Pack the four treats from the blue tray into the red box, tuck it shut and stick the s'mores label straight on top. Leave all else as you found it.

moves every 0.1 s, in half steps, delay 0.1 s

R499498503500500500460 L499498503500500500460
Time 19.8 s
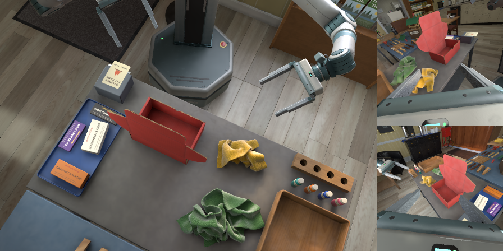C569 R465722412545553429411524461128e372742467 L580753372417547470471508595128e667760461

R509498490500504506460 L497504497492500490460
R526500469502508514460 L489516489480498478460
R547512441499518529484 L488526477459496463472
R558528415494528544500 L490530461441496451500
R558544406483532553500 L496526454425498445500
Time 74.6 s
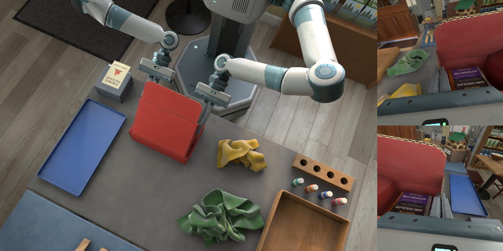C569 R465772368462547420409499543002e416722457 L516772344462546420410500544002e610703363

hold
hold
L500500500502500499524
L502498506504500498500
L513486527509498496500
L528472551515498494500e511462511
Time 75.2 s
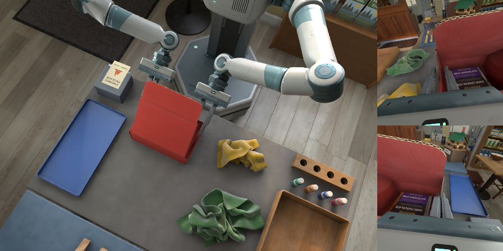C569 R465772368462547420409499542002e416722457 L516772345462548421410500544026e610702364

L539462573518498492500e519446514
L546460574521500489500e527442517
L551464548521500489500e548450517
R503500501 L554468514523500488500e570458518
L560464482528498488500e594462523
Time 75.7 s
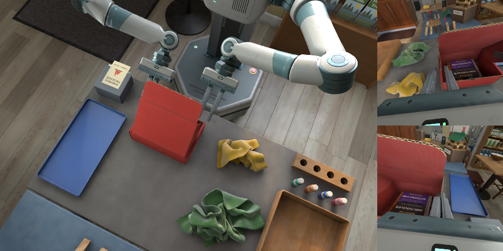C569 R465771368462547420409499542002e416722457 L525764357466561429410500543026e618690367

L561454466532498484500e602458531
L545430468538500482500e583446537
L524410479543500480500
L501388491552500478500
L485378500555500477474
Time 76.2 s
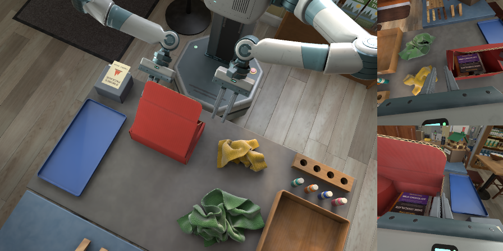C569 R465772368462547420410500543002e416722457 L535751351476582448409501543026e633678375

L460384508553500478500
L436402518547500478500
L405426527542500480500
L385448535536500483500
L376478545531500485500
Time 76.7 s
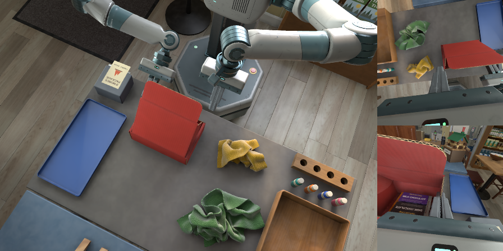C569 R465772368462547420410499543002e416722457 L522728353492598483410500543000e608670377

L383504553523500488500
L405524553518500492500
L431532548511500495500e416520511
L464542539e462514503
L491550534496500502500
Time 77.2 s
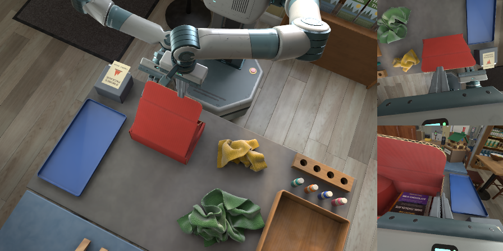C569 R465772368462547420409499542002e416722457 L500731364500600499410500543000e583673380

L509550531484500509500
L516548532473500513500
L517548530464500517500
L515554524462500518500
L511556517460500519500
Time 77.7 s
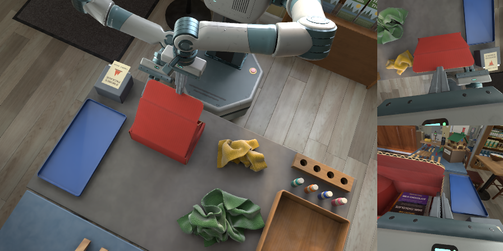C569 R465772368462546420410499543002e416722457 L501741372492598482410501543000e592670379

L507554512460500519500
L503550507466500517500
R503498503 L502542506471500514500
L502526504
L501512502493500503500
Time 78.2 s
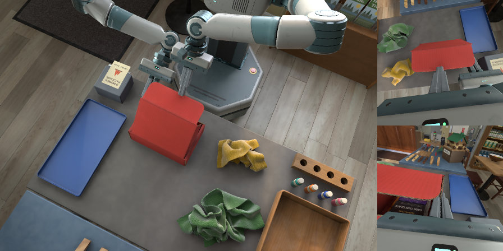C569 R465772368461546420410499543002e416722456 L503752374480588457409500542000e594667381

hold
hold
L501500502
R503498503501498497524
R503496503 L502496504
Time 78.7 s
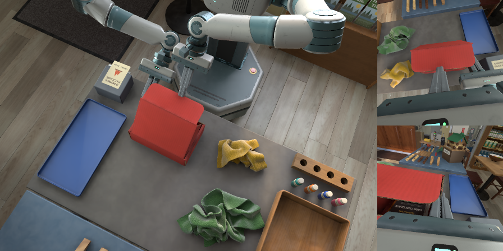C569 R465772368461546420410499543004e416722456 L503753374479587455409500542000e594667381

R506494508504498494500 L503490507
R512486528508498492500e496478510 L504488509
R521476550514500492500 L505492511
R530464572518500490500 L505494511
R530464581521500489500 L506494510
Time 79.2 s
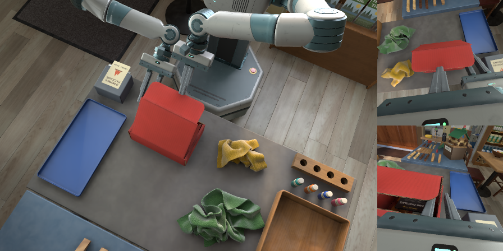C569 R468768375465554423409500542026e415717458 L503751375479587455409500542000e594666382

R516476569522494484500
R496494552524486479500e458480576
R474512537527478471500e437492618
R459522530528470464500
R449522523526466459500
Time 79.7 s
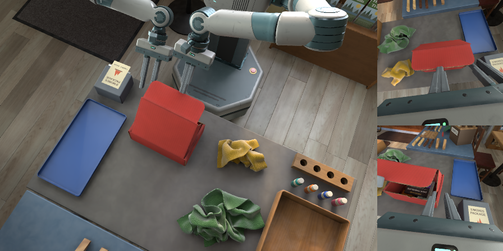C569 R467768387484572433406509532026e406713477 L504751376479587455409500542000e595665382

R445516514523462458500
R438506491516462456500
R432494468508462458500
R429482445500462459500
R428474432495462461500e497562493 Le500504496
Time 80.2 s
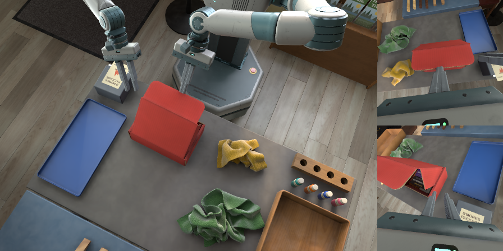C569 R454770385523578443407535510026e399718498 L504751376479587455409500542000e595665382

R436474425491464458500e507584460
R450478421488464455540e517592428
R473484420486464452540e529580408
R497488421485466450540e541572390
R518492425484468450540e553574383
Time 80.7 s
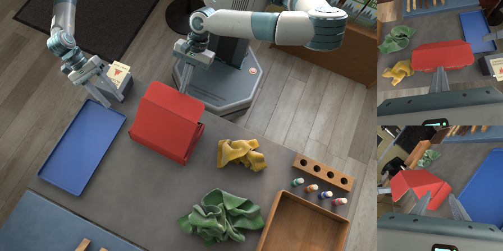C569 R442765367567556451428567479068e402736484 L504751376479587455409500542000e595665382

R533494428484472450540e564570378
R535498440487478458521
R532500452490484465500
R521498472493490479500
R512498488
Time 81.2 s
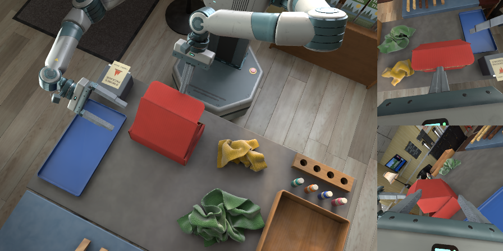C569 R447765354587528461457582462118e415748462 L504751376479587455409500542000e595665382

hold
hold
R503498501500500500500
hold
hold
hold
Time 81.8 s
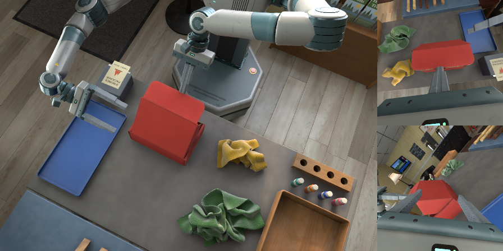C569 R448765354588527461458582461118e416748461 L504751376479587455409500542000e595665382

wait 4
R527502491499502503500
R550510479
R577520466499504503500
R588526457500504500500
R595528453502504499500
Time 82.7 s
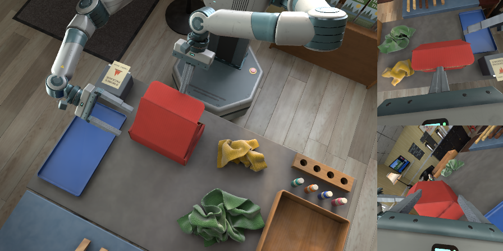C569 R455767350587528460457581462118e416750460 L504751376479587455409500542000e595665382

R596528455502504499500
R587524459
R576522468
R550518485500502500500
R530516505
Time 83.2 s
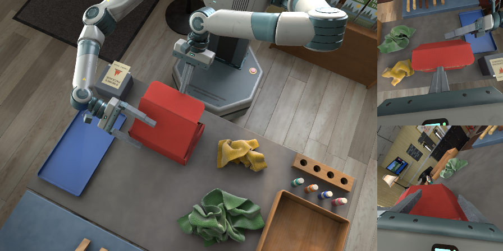C569 R475773340587528458456582463118e423755453 L504751376479587455409500542000e595665382

R512510514
R506506515 L500502500
R505502511498500501500 L499520492500504500500e496512491
R505502507496498502500 L496540484500506500500
L494556481
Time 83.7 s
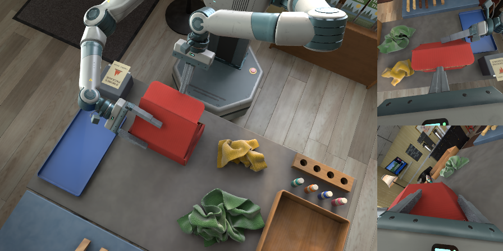C569 R478776342586527457456582464118e422757456 L503751376479587455410500543000e594666382

R506506504497496503500 L494564481
R505506507495496504500 L492562482
R505506507493496505500 L493558483
R505506507492498506500 L493550483
R505504507492496506500 L494544481e486530486
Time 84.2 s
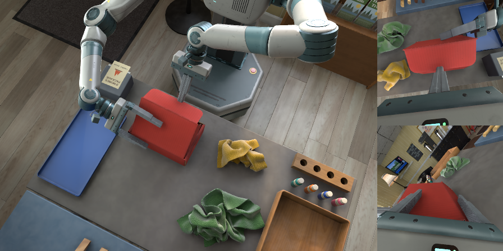C569 R478776342586527458456580461119e422758456 L502765373478587456411500545000e591675377

R503504507492496506500 L493538479e486526488
R503504507492496506497 L493534479e489526489
R503504507492496506500 L494528481e491526489
R503504507490496506500 L495526483498500501500e492524490
R506504508488496507500 L497524488
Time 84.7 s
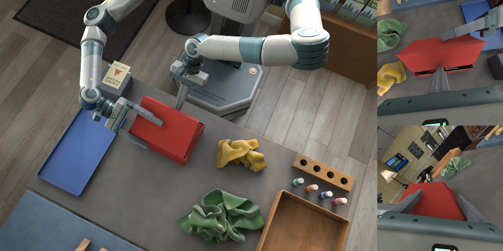C569 R478776343586527457454577455116e422759457 L500773369478587456411500545000e588679375

R504504509486496508500 L500526494
R505506511484494509500 L500524500
R505506511482492510496 L501522502
R505508511482492510500 L502516504
R504508509482492510500
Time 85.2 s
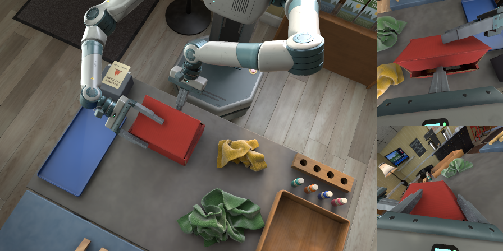C569 R479777344586527457452568446112e421760458 L499779368478587456411500545000e587683374

R502510510480494510500 L503498503
R502510510480492510496 L505494507
R503510512479492513500 L509490516
R503510512479492513500 L514486522
R503512512476492515500 L517482530
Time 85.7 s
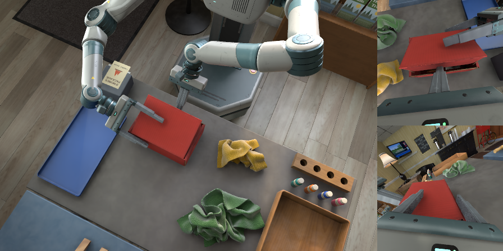C569 R479779346586527457450556434108e421763460 L500779370478587456411500545000e587682374

R502514510473492513495 L518480532e505480507
R501514508473490513500 L515482531
R502514510473490513500 L513486525
R501514508474490515500 L510490518
R503514507474492515496 L507494512
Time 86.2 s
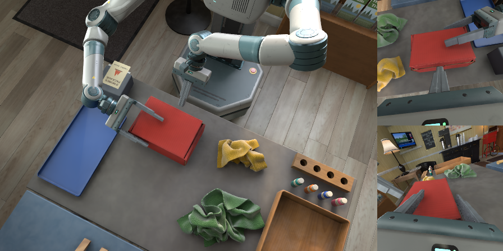C569 R479782348586527458450538422103e421766462 L503775376478587455411500545000e588678375

R502512506475492513500
R502510506477492512500
R502508504 L503498501
hold
hold
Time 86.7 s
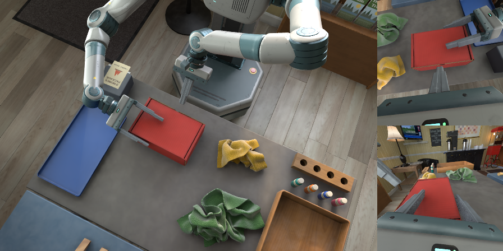C569 R479784348586527458452521415099e422768462 L504775377478587456411500545000e588678376

hold
hold
hold
L504500500
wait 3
R496480500 L505490491499508503500
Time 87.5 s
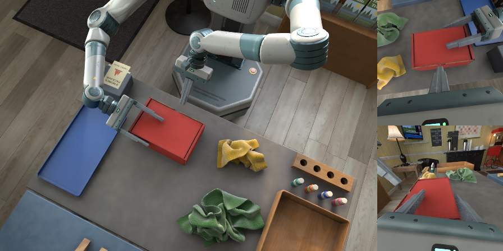C569 R479784348586527458452521415099e422768462 L504775376478587456411500545000e588678375

R486458497502502499500 L508482484495518504500
R468436502505506491500 L512472471492528508500
R455432517511510485500e473474522 L514468466490534508500
R443438541516516476500 L510468461491540510500e590506486
R437446568523520471500 L503468462491544510500
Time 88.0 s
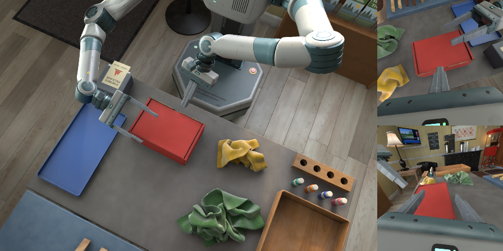C569 R471773350586523454449530419099e417763467 L506770370465583457422499562000e602678373

R436454596525522466500 L499472466494548511500
R437460620528524462460 L495474467494550511500
R439466634527524461460 L493480468496550512500
R444470634527524461460 L489482470496550512500e565524494
R454476617522520465473 L488484472498550512500
